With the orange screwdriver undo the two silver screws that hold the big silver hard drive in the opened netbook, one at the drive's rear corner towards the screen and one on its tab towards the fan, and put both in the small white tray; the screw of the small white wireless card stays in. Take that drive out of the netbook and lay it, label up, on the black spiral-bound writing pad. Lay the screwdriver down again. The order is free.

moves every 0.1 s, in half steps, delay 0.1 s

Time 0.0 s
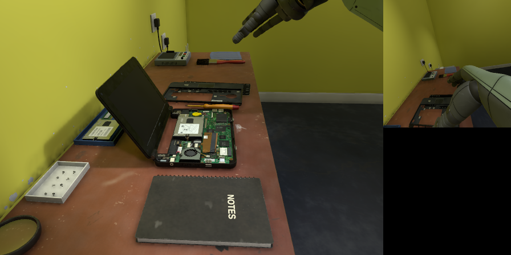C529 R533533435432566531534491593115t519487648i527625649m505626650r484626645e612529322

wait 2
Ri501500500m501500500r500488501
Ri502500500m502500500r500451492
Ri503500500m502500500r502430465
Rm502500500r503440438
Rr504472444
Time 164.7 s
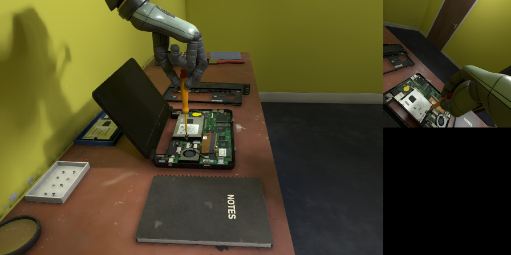C529 R493550391507600499600493505004t520544648i531566650m508569649r486552567e530456358

R500506500
hold
R502504499
Rt500513496i498494498m500492496
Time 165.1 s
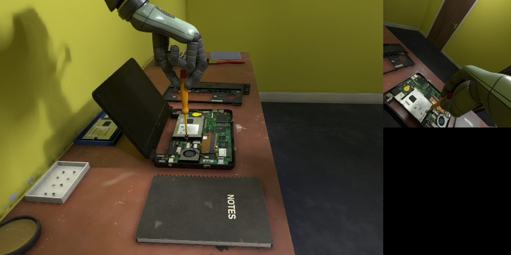C529 R493551391507600499600493505004t520544648i531566649m508569649r486552567e528454359

Rt500515495i498493498m500491496
Rt500517494i498492497m500490495
hold
R502504499500498500500m500490496
R500504500500488500500
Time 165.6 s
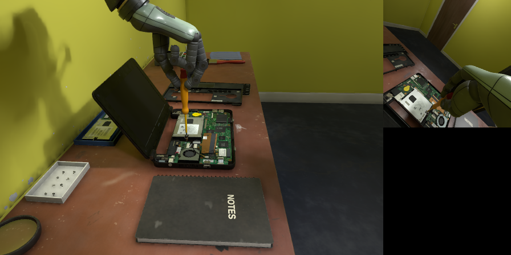C529 R493550391507600499600493505004t520544648i531566649m508569649r486552567e528454359

R500504500500476500500
R501504498500464500500
R503504495501456502500
R503506495501450502500
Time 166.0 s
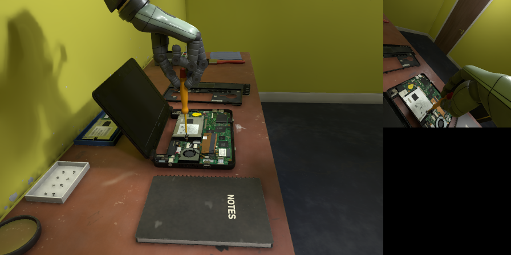C529 R493550391507600500597493522004t520544648i531566649m508569649r486552567e534463354

R503504497500446500500
R501504496502446499500
R501504498502446499500
R501504498500446500500
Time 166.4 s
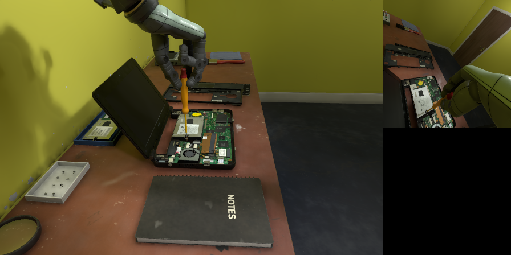C529 R493550391507600502582493557004t520544648i531566649m508569649r486552567e547476346

R503504497501446502500
R503504495502446501500
R503504497502444499500
R503504497500444500500
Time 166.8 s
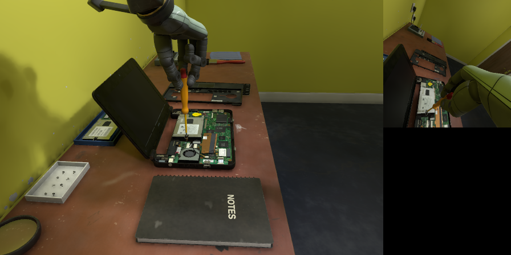C529 R493550390505600505553493585004t520544648i531566649m508569649r486552567e561486340

R503504497501446502500
R503504497501446502500
R503504497501446502500
R504504499501446502500
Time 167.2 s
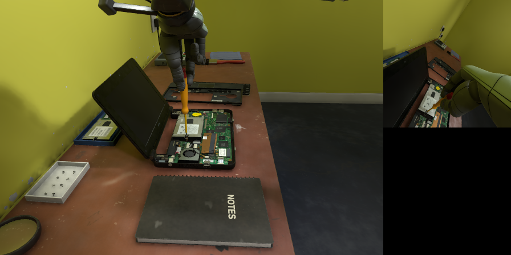C529 R493550390503600507514493599004t520544648i531566649m508569649r486552567e575492336

R504504499500446500500
R506504498500446500500
R506504498501446502500
R504504499499446502500
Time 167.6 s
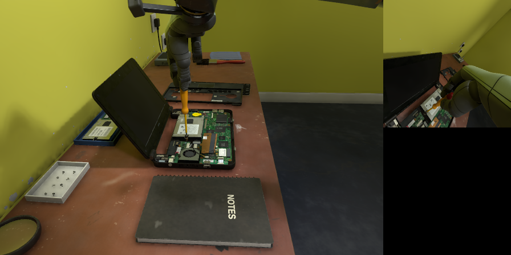C529 R493550390501600508474493596004t520544648i531566649m508569649r486552567e588495334

R504506499498446501500
R504506499500446500500
R506506498500448500500
R504506501498450501500
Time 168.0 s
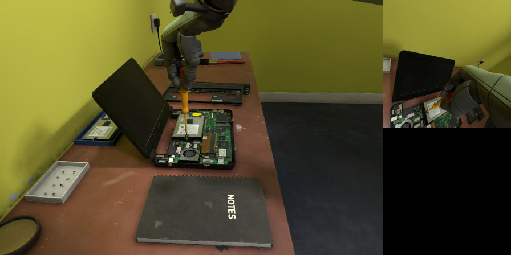C529 R494550390498600507438493578004t520544648i531566649m508569649r486552567e597497333

R504506501498450501500
R504506501498450501500
R504506501498450501500
R504506501498450501500
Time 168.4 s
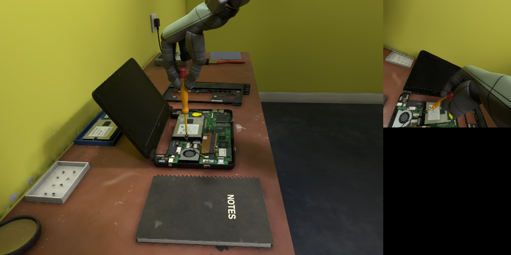C529 R494550390495600506413493550004t520544648i531566649m508569649r486552567e600497333

R504506501498450501500
R502506501498450501500
R502504499500446500500
R502504499500446500500
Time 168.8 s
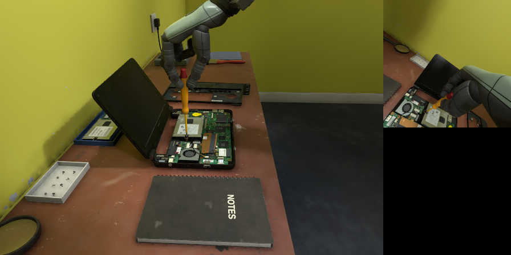C529 R494550390493600503401493514004t520544648i531566649m508568649r486552567e597496336

R502504501498446499500
R503504503498446499500
R501504502498446499500
R501504502498444499500
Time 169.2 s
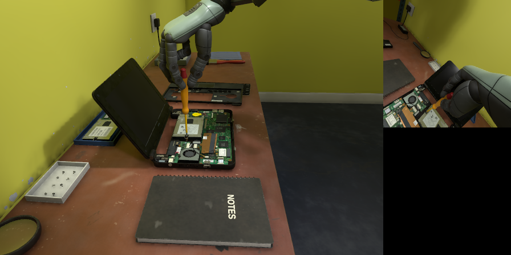C529 R495550391492600501404493474004t520544648i531566649m508569649r486552567e590495344

R502504501499444498500
R502504501499446498500
R501504502498446499500
R501504502498446499500
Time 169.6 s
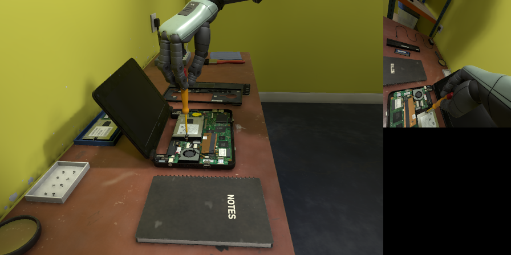C529 R495550391493600498422493438004t520544648i531566649m508569649r486552567e580490355

R500504500499446498500
R500504500499446498500
R500504500499446498500
R498504501499446498500
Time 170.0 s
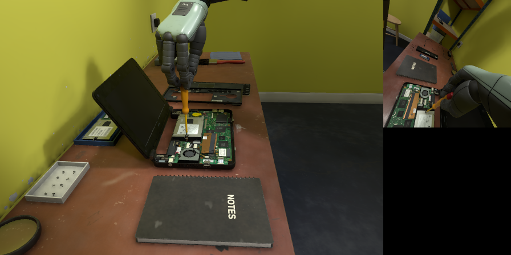C529 R494550391494600495453493412004t520544648i531566649m508569649r486552567e569483365

R498504501499444498500t499516494
R500504500499444498500
R500504500501446498500
R498504501501450498500
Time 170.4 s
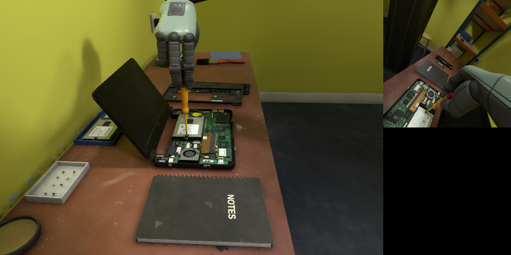C529 R494550392497600493493493401004t520545648i531566649m508569649r486552567e556472373

R500504500499460498500
R501504498499472498500
R502502499502484499500
hold
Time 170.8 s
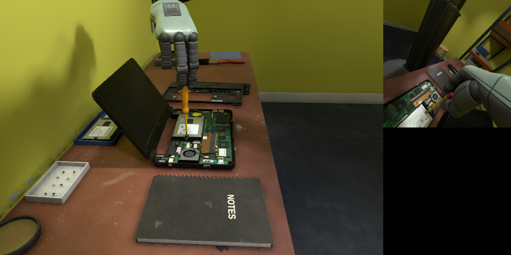C529 R494550392499600493522493403004t520545648i531566649m508569649r486552567e545461377

hold
hold
R500498500
R500494500500502500500
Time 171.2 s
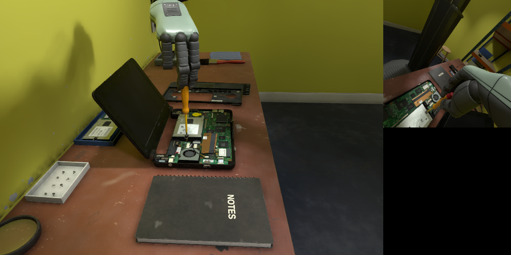C529 R494550392499600493525494403004t520545648i531566649m508569649r486552567e545461376

R500492500500506500500
R502492499500514500500
R502494499500526500500
R502496499500536500500
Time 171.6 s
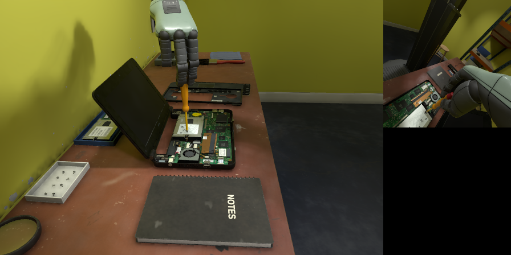C529 R494549392499600493519494402004t520545648i531566649m508569650r486552567e547465375

R504500499500548500500
R504500499498554501500
R503500497498558501500
R503500497501558502500
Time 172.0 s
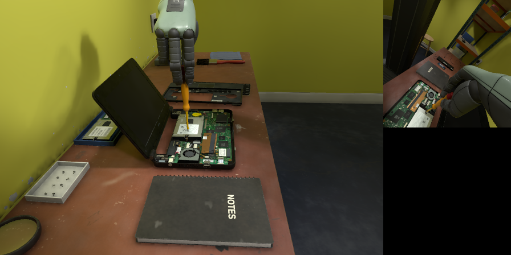C529 R494548392497600494485493401004t520545648i531566649m508569650r486552567e559475371

R503502497501558502500
R501502498500558500500
R501502498500558500500
R502502499501558502500
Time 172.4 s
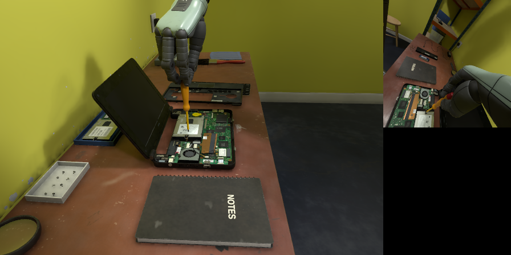C529 R495548391495600496444494418004t520545648i531566649m508569650r486552567e572485363

R502500499501558502500
R501500498501558502500
R501502496501558502500
R501502496500558500500
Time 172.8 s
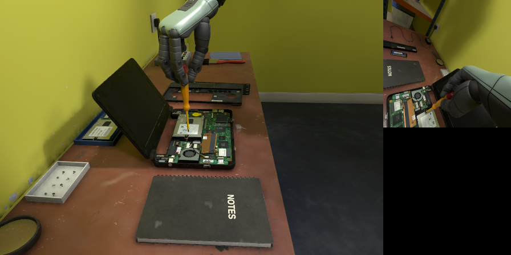C529 R495548391493600498413493451004t520545648i531566649m508569650r486552567e584492352

R499500496502558499500
R499500498502556501500
R499502498502556501500
R499502496502556499500
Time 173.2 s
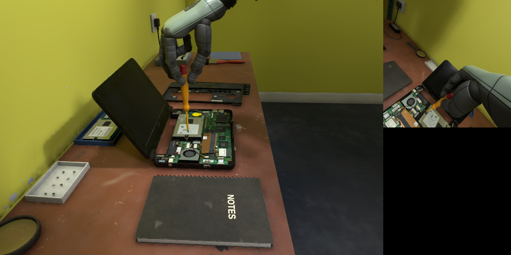C529 R495548391493600501401493493004t520545648i531566649m508569650r486552567e593496341

R499502496502552499500t499516495i498493498m500489495
R499502498502550499500
R498500499502548499500
R498500499502548501500
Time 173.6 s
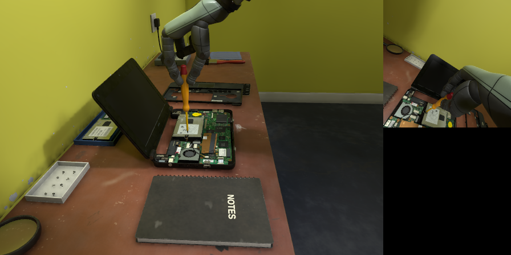C529 R495548390494600504406493533004t520544648i531566650m508569650r486552567e599497334

R498500499502548499500
R499502498500548500500
R498502499500548500500
R498502499500550500500
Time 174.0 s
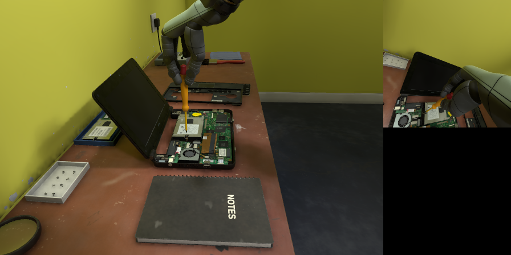C529 R494548390495600506424493565004t520544648i531566650m508569650r486552567e600497332

R498500499500554500500
R498498499501556498500
R496500499499558498500
R496500499500558500500
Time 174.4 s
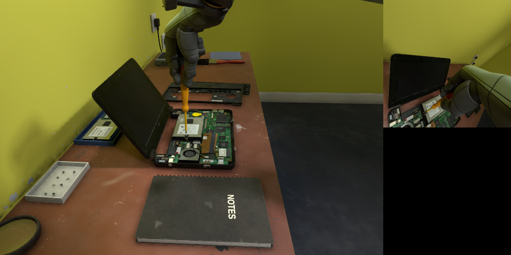C529 R494549390498600507456493589004t520544648i531566650m508569650r486552567e594496333

R496500501499558498500
R496500501499558498500
R496500501499558498500
R498500499499558498500
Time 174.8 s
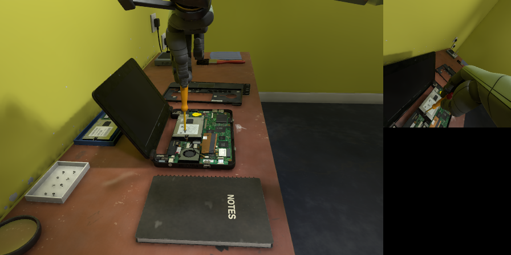C529 R494549390500600508499492600004t520544648i531566650m508569650r486552567e582494335

R498500501498558499500
R498500501498558499500
R498500501498560499500
R498498501498558499500
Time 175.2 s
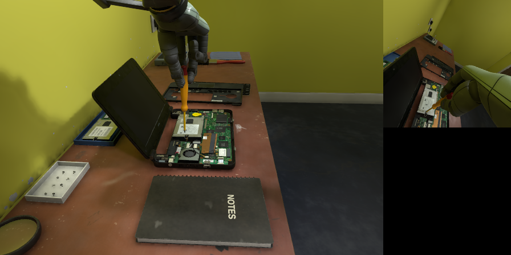C529 R493549390503600506542493590004t520544648i531566650m508569650r486552567e566489338

R499498502498558499500
R499500504498558499500
R499500502498558499500
R499498502498558499500t501516494m499489494
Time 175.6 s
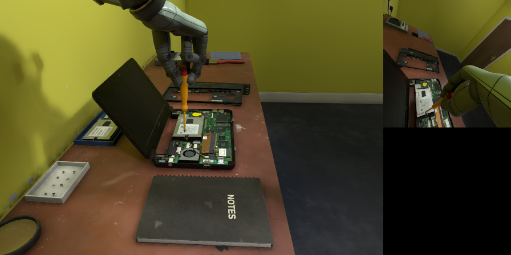C529 R493549390505600504577493563004t520544648i531566650m508569650r486552567e551480344

R501498504498558499500
R501498502498554499500
R501500502498546501500
R501502502498536501500
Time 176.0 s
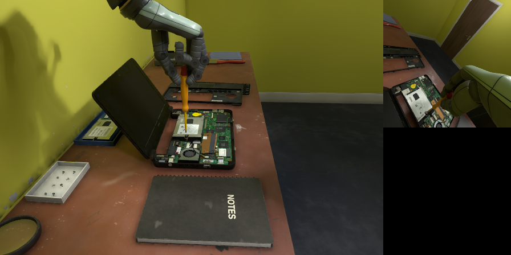C529 R493549391507600501597493525004t520545648i531566650m508569650r486552567e538467352

R501502502498524501500
R500500500498512501500
Rt500513496i499495498m500490495
Rt500510497i499496499m500491496
